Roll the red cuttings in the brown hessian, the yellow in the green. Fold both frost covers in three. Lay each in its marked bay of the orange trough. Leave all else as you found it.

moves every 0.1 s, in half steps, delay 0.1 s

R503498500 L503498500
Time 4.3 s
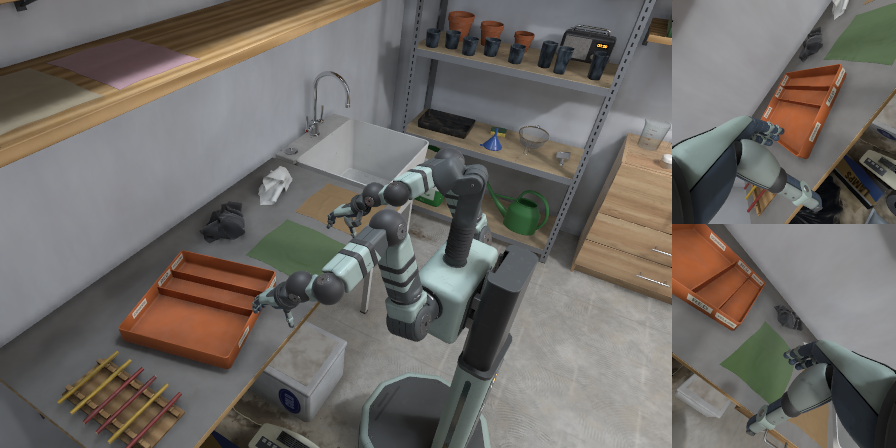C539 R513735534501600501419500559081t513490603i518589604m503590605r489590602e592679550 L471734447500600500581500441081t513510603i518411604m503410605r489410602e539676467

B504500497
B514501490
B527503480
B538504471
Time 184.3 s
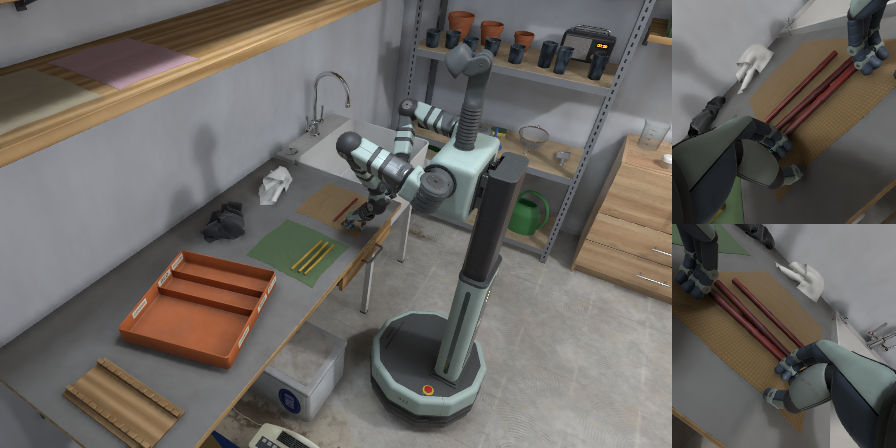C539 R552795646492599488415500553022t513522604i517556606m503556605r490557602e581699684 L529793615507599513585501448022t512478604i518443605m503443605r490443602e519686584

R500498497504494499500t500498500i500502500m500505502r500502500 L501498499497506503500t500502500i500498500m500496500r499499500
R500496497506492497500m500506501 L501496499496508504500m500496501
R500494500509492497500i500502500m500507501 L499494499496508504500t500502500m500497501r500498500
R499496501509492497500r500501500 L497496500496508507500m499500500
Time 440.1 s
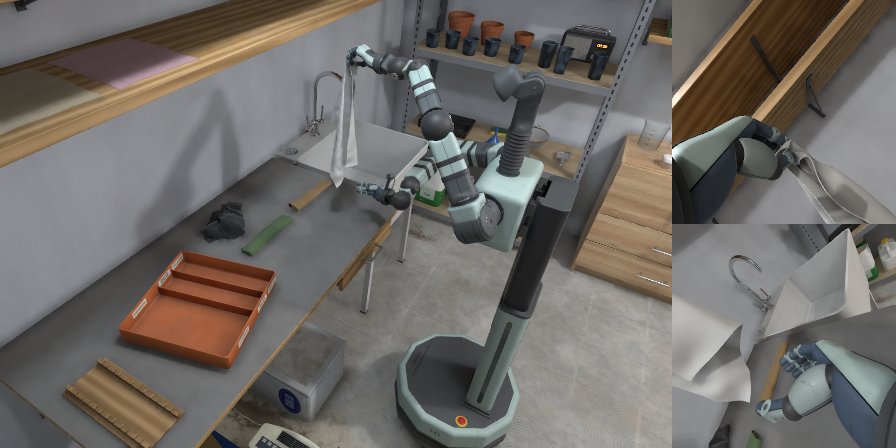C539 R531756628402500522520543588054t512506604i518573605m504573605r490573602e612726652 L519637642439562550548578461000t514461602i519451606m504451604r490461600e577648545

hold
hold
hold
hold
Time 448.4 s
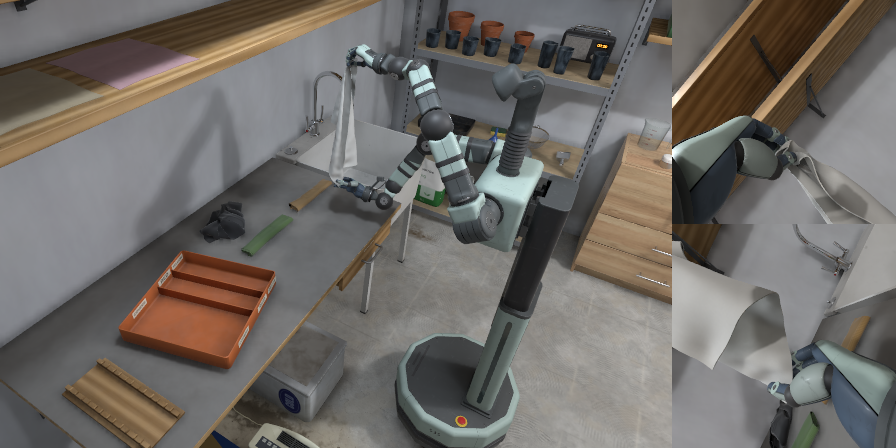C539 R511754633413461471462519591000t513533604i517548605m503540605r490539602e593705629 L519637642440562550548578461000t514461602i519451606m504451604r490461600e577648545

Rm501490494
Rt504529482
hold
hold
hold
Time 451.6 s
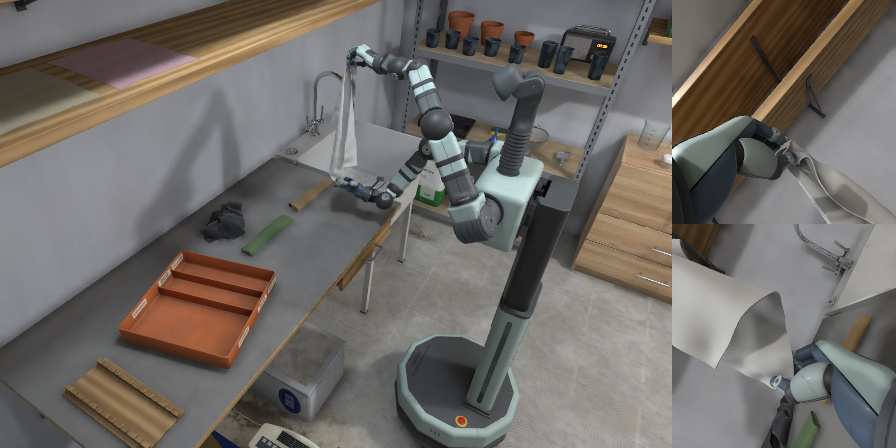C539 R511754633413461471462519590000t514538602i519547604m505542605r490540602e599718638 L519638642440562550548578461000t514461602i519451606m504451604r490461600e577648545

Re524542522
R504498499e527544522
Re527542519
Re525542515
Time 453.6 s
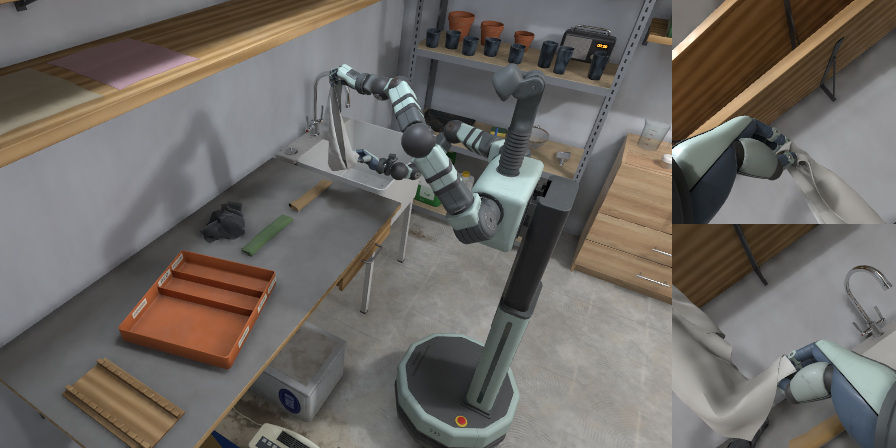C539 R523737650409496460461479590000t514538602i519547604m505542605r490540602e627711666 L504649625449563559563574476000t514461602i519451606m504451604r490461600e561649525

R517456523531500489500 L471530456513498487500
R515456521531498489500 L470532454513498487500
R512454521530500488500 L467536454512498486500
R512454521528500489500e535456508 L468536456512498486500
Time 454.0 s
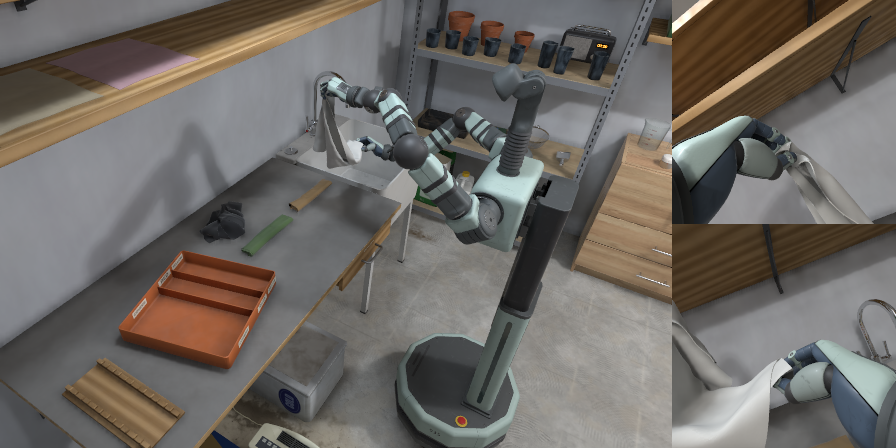C539 R526729656409513460458462583000t514538602i519547604m505542605r490540602e634699670 L498656616453562563570570484000t513461602i519451606m504451604r490461600e556653515

R514452520528500489500e535460505 L470538454513498487500
R512452519528500489500 L471538456513496487500
R510452516530500488500 L471538456513496487500
R508450517530500488500 L471542459514498486500
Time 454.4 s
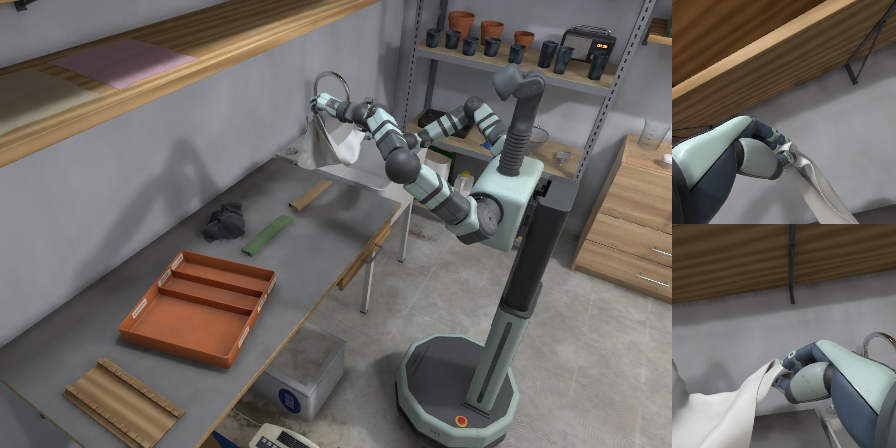C539 R529719661411529465455449573000t514538602i519547604m505542605r490540602e643689671 L490664607458560568577564492000t513461602i519451606m504451604r490461600e550658506

R507448513528500489500 L471544459513498485500e477542464
R504448510528500489500 L474546461514496483500
R501444507531500489500 L477548464517496483500
R500440503531500489500 L481552466517496483500
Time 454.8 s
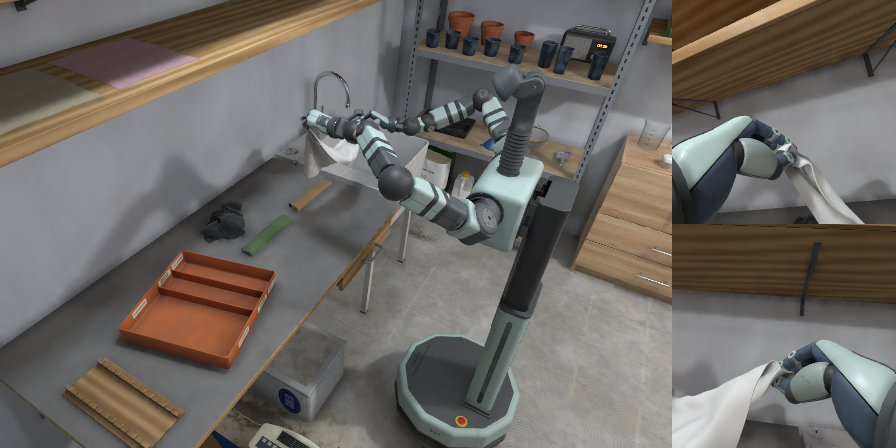C539 R530709664414544473450438560000t514539602i519547604m505542605r490540602e648679669 L484674599463557573584555500000t513461602i519451606m504451604r490461600e546666498

R499438499528500489500 L484556469517496483500
R494434491528500489500 L486558472517496480500
R489434486528500489500 L486558474517496480500
R485436479527500491500i497483492 L488558476519496482500
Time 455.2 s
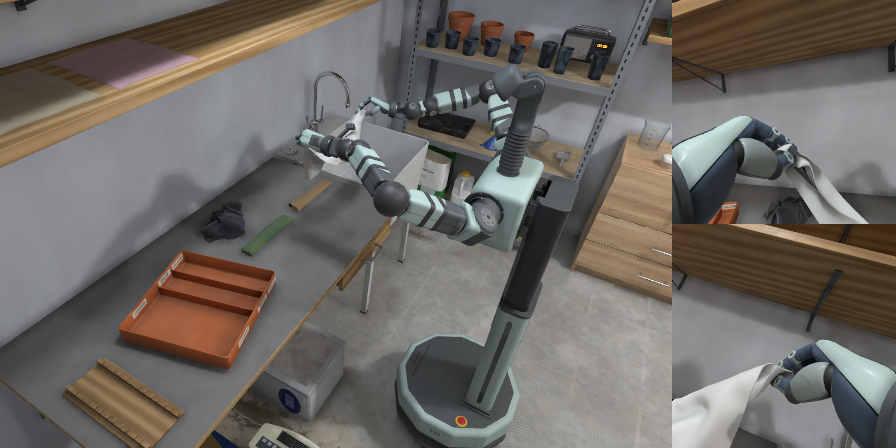C539 R529696665418555484444431545000t514539602i519547604m505542605r490540602e651669665 L480686592468551580590543509000t513461602i519451606m504451604r490461600e543674492

R482438476524500490500 L492558477519498482500
R481440471523500492500 L492556477517498483500
R479442470521500493500i496484492 L495554480514496483500
R479444467518500493500 L497552483514496483500
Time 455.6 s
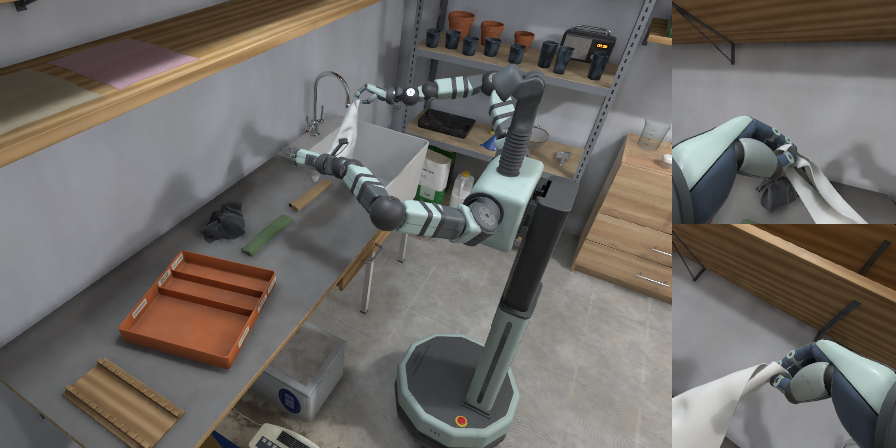C539 R524683661423563495439427532000t515539602i521545604m505542605r490540602e648658657 L477699588473544585594529515000t513461602i519451606m504451604r490461600e541682487

R478446466518500493500 L497550486516496485500
R477448464518500493500 L499550487516496485500
R475450463516500493500 L500548489514498483500
R475452463514500495500e467484463 L503546492514498486500
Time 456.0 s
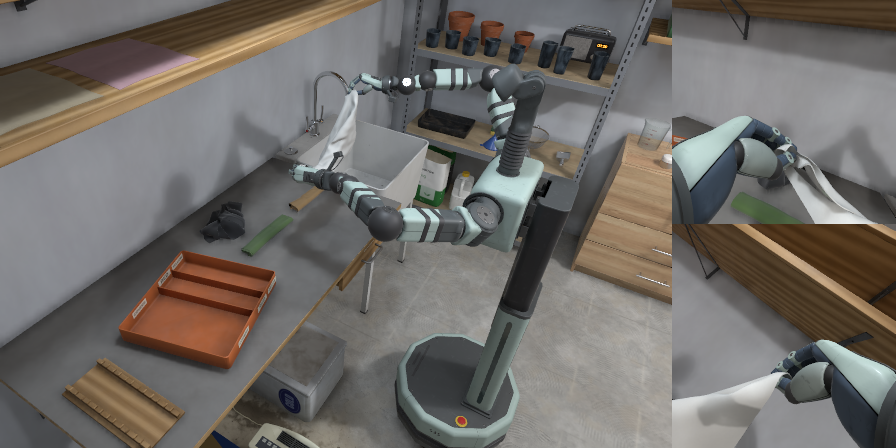C539 R518671653427568505434427520000t514539602i519546604m505542605r490540602e641649645 L476712585475537590597514521000t513461602i519452606m504451604r490461600e540689484

R477454464513500496500 L503544492513496487500
R479460467511500497500 L506538494511498489500
R485466473509500497500 L506530497509498492500
R492478483506500497500 L504520499506498494500
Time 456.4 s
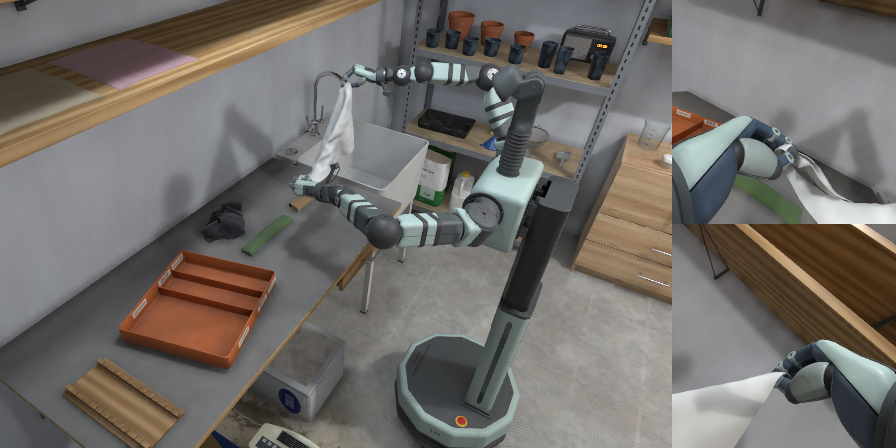C539 R513663646429569511432428514000t514539602i519546604m505542605r490540602e637647639 L476720583477531592597504523000t513461602i519452606m504451604r490461600e540693483

R499488493503500500500
R503496500 L504500501
hold
hold
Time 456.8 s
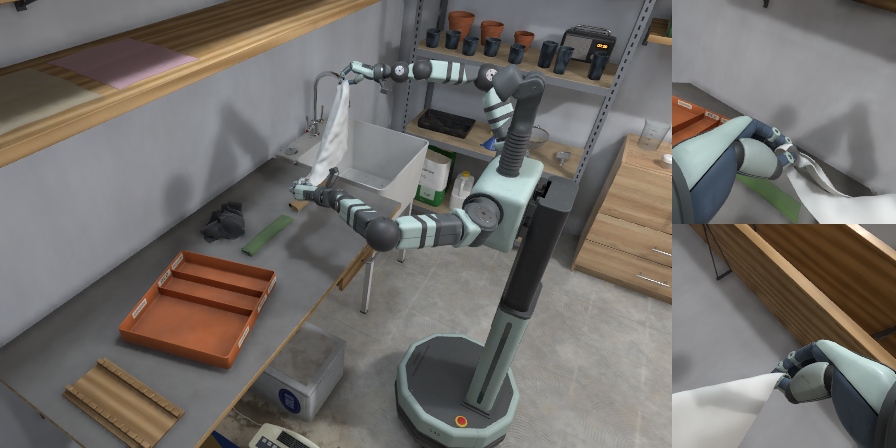C539 R511660644429570513431428512000t514539602i519546604m505542605r490540602e635646636 L476723583477529593597500524000t513461602i519452606m504451604r490461600e540694483

hold
hold
R504500501 L504498501e497510503
R506500503 Le499506501
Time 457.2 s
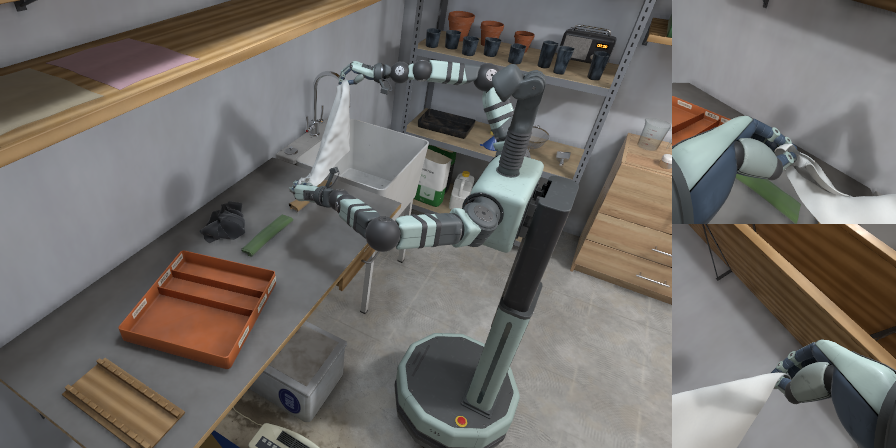C539 R511660644429569513432428512000t514539602i519546604m505542605r490540602e635646636 L476723583477529593597501524000t513461602i519452606m504451604r490461600e540694483

L504498501
hold
hold
hold
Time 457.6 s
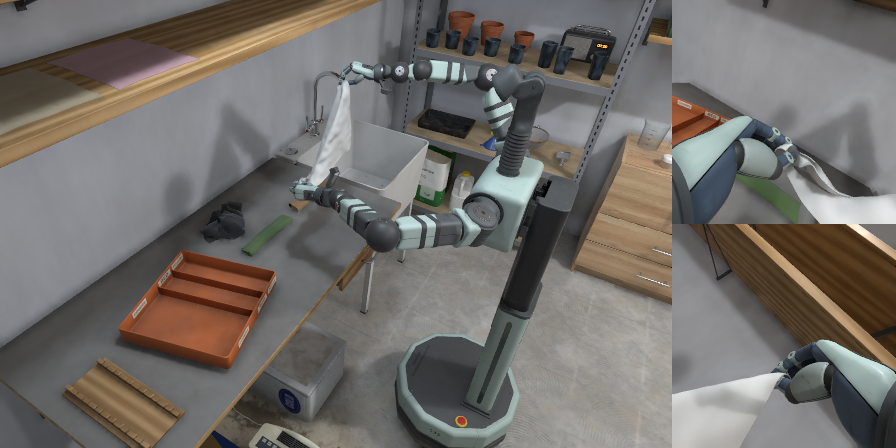C539 R511660644429570513431428512000t514539602i519546604m505542605r490540602e635646636 L476723583477529593597501524000t513461602i519452606m504451604r490461600e539695483

hold
hold
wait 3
L507500504t504476486i497522490m500509497r500499501
L508504509t502488494i498513494m500505498r500495502
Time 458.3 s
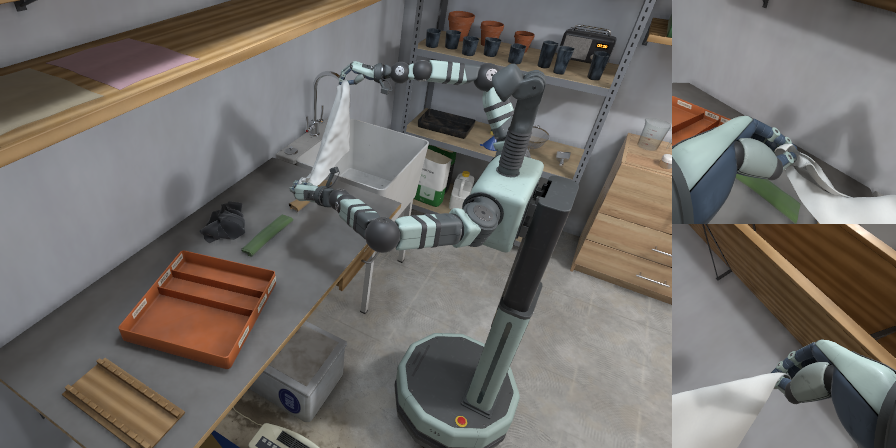C539 R511660644429569513432428512000t514539602i519546604m505542605r490540602e635646636 L476723583477529593597501524000t513461602i519452606m504451604r490461600e539695483

L511508511t500504501i498503498m500501500r499491502
L514510514t500509503i499500500m500500501r499491502
L515510516t500514503i499496500m500497501r500492501
L514510514t500511502i500497499m500499500
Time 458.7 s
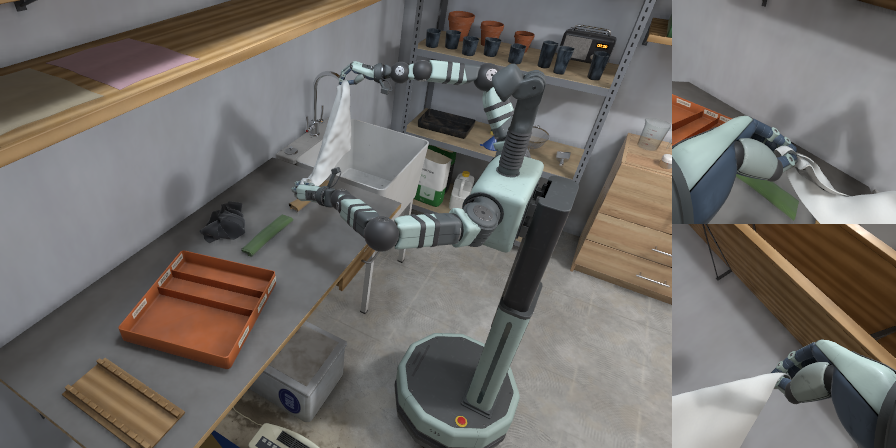C539 R511660644429570513432428512000t514539602i519546604m505542605r490540602e635646636 L478725586477529593597501524001t513465603i518452605m503450605r490454602e539695485

L513508510501500499500t500508501i500495500m500496500r500494500
L513506510t499500500i500499500m501500500r500498500
L510504510500500500500t500501500i500497500m500497500r500496500
L507504507t500500499i500499500m500499500r500499500
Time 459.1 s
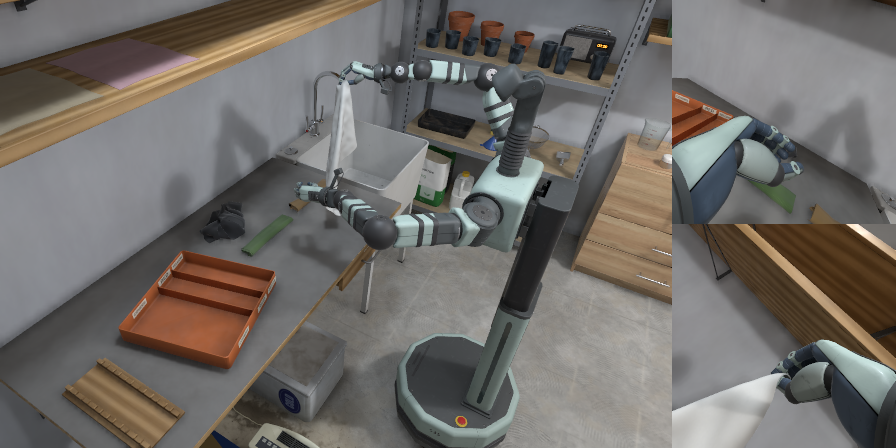C539 R511660644429570513431428512000t514539602i519546604m505542605r490540602e635646636 L480727588477529593597500524015t513475605i518447605m503448605r490447602e538696486

L506502503t500504500i500496500m500495500r500496500
Lt500501500i500499500m500499500r500499500
L507498496t500504500i500496500m500496500r500496500
L511496492t500501500i500499500m500499500r500499500
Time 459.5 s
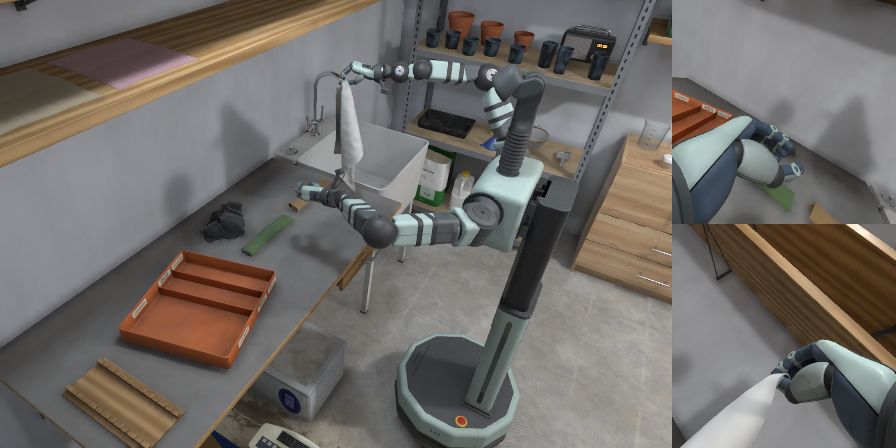C539 R511660644429570513432428512000t514539602i519546604m505542605r490540602e635646636 L480728589477529593597500524019t512477605i518445605m504445605r490444602e538696487

L514494486t500504500i500496500m500496500r500496500
L516492482t500501500i500499500m500499500r500499500
L516490479t500504500i500496500m500496500r500496500
L517490478t500501500i500499500m500499500r500499500
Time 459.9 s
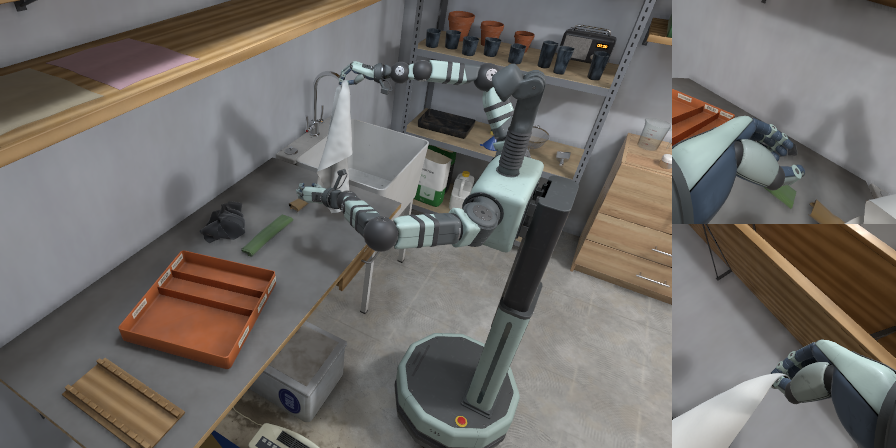C539 R511660644429570513432428512000t514539602i519546604m505542605r490540602e635646636 L483727587477529593597500524025t512479605i518442605m503442605r490441602e539696484

L517492478t500504500i500496500m500496500r500496500
L516492479t500501500i500499500m500499500r500499500
L514490480t500504500i500496500m500496500r500496500
L513490482t501501500i500499500m500499500r500499500
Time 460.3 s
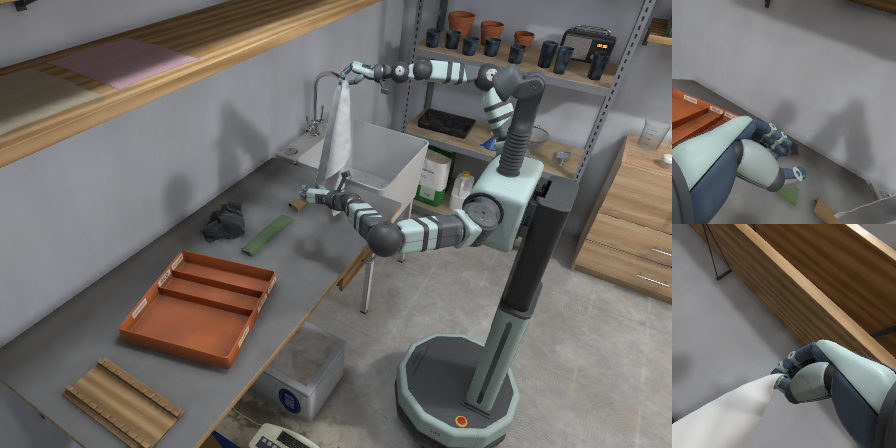C539 R511660644429570513432428512000t514539602i519546604m505542605r490540602e635646636 L486725581477529593597500524031t512482604i518439605m503439605r490438602e542695478

L512492483t501504500i500496500m500496500r500496500
L509494489t500507500i500494500m500494500r500494500
L504494493t500510500i500491500m500491500r500491500
L504496499t500509500i500492500m500492500r500492500
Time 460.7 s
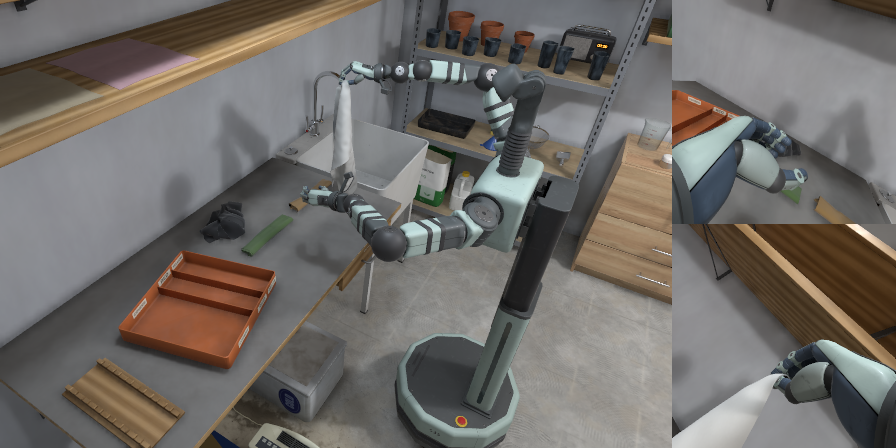C539 R511660644429569513432428512000t514539602i519546604m505542605r490540602e635646636 L487724578477529593597500524038t513486605i518435605m503435605r490435602e543696475

hold
hold
hold
hold
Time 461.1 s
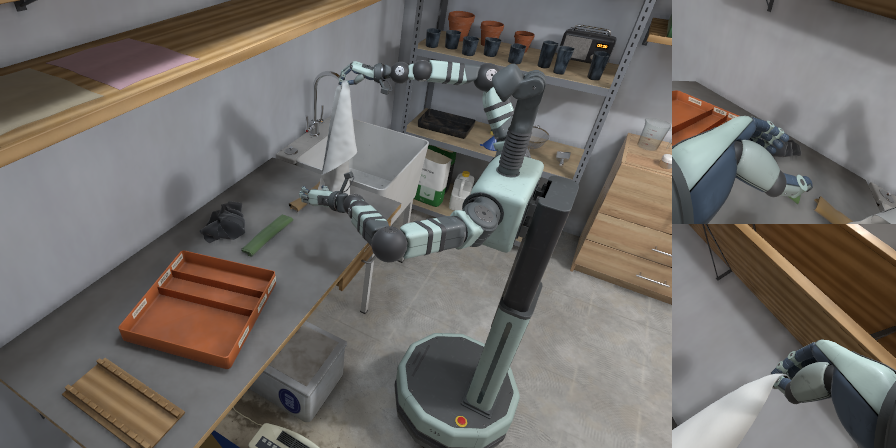C539 R511660644429570513431428512000t514539602i519546604m505542605r490540602e635646636 L487724578477529593597500524054t513494605i518427605m503427605r490427602e543695475

hold
hold
hold
hold
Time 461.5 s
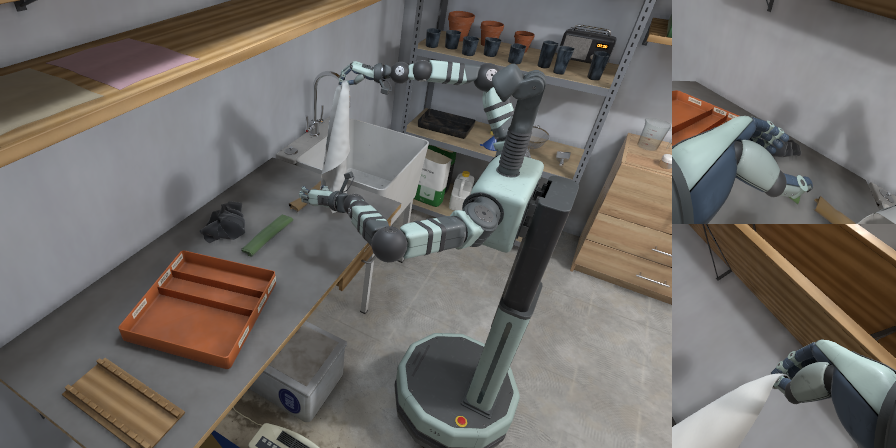C539 R511660644429570513431428512000t514539602i519546604m505542605r490540602e635646636 L488724578477529593597500524055t513494605i518427605m503427605r490427602e543695475

hold
hold
hold
hold
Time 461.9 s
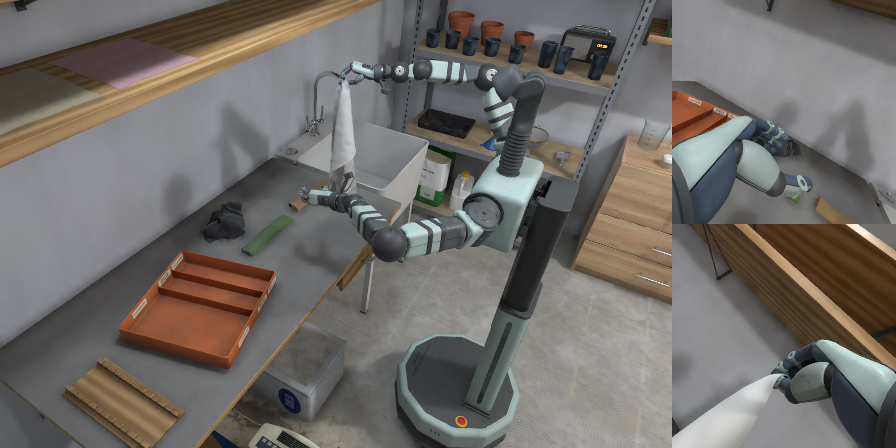C539 R511660644429570513432428512000t514539602i519546604m505542605r490540602e635646636 L488724578477529593597500524055t513494605i518427605m503427605r490427602e543695475

hold
hold
hold
hold
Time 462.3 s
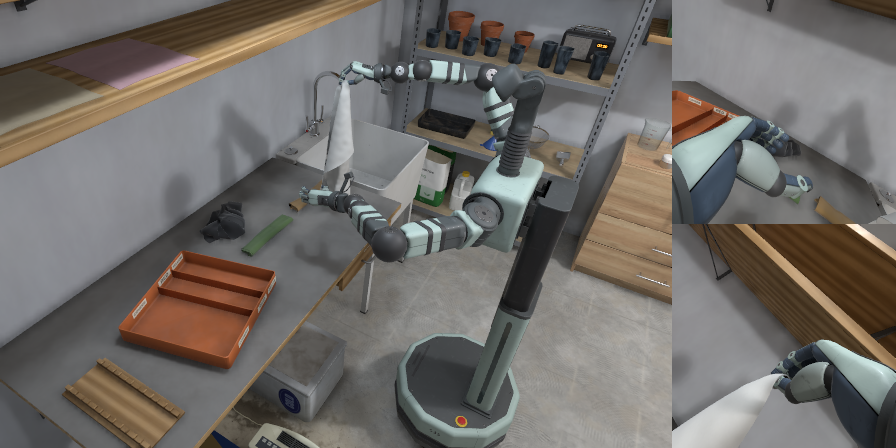C539 R511660644429570513432428512000t514539602i519546604m505542605r490540602e635646636 L488724578477529593597500524055t513494605i518427605m503427605r490427602e543695475

hold
hold
hold
hold
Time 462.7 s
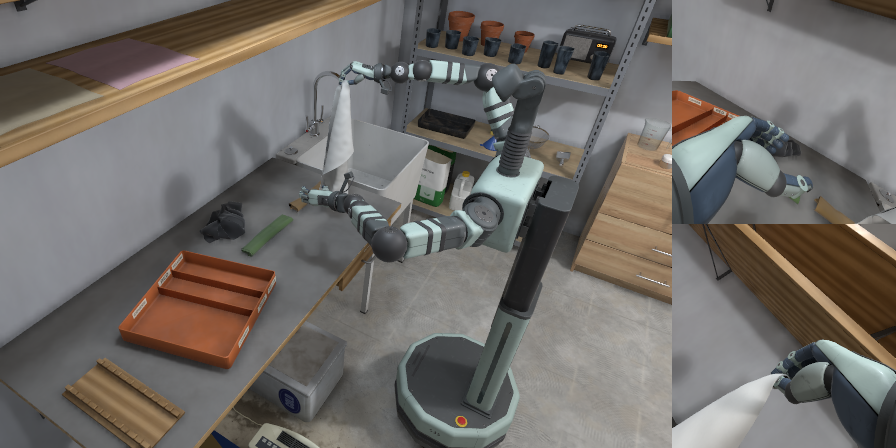C539 R511660644429570513432428512000t514539602i519546604m505542605r490540602e635646636 L488724578477529593597500524055t513494605i518427605m503427605r490427602e543695475

hold
hold
hold
hold
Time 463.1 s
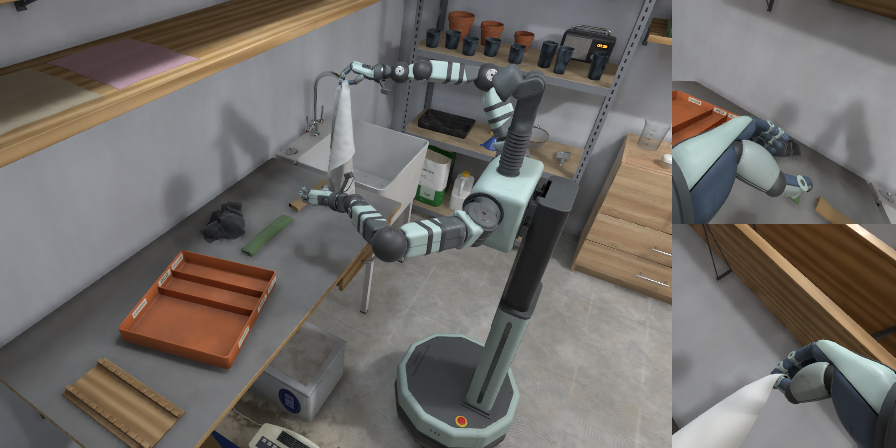C539 R511660644429570513432428512000t514539602i519546604m505542605r490540602e635646636 L488724578477529593597500524055t513494605i518427605m503427605r490427602e543695475

hold
hold
hold
hold
